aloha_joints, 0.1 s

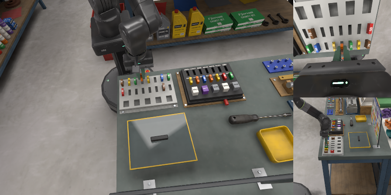R joints -22 37 98 0 44 29, 490 103 54, 0 0 -100, -11 -99 0, 8. Torso joints 471. Base. Camera 926 81 588, -52 3 -86, 21 97 -9
[-0.383, 0.650, 1.717, -0.002, 0.776, 0.499, 0.07, 0.471, 0.000, 0.000, 0.000]

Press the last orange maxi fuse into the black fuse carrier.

[-0.414, 0.597, 1.675, -0.002, 0.873, 0.529, 0.00, 0.471, 0.000, 0.000, 0.000]
